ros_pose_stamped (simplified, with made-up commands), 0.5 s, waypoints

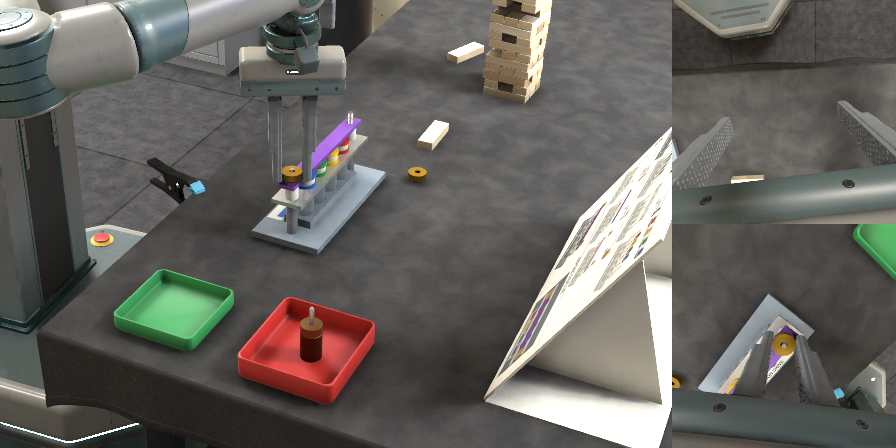R 551 -313 108, 0 0 -100, -91 -42 0, 27. L 455 147 151, 0 0 -100, 0 100 0, 128. Camera 1017 -1491 843, -27 79 -54, 94 34 2
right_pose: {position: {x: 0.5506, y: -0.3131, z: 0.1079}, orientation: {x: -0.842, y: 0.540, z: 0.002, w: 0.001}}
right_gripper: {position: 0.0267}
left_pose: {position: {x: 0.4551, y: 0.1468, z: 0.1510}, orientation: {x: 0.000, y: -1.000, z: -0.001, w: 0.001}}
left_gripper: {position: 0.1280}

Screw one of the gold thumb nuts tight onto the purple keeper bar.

right_pose: {position: {x: 0.5492, y: -0.3138, z: 0.1078}, orientation: {x: -0.839, y: 0.544, z: -0.002, w: 0.000}}
right_gripper: {position: 0.0407}
left_pose: {position: {x: 0.4550, y: 0.1467, z: 0.1509}, orientation: {x: 0.000, y: -1.000, z: -0.001, w: 0.001}}
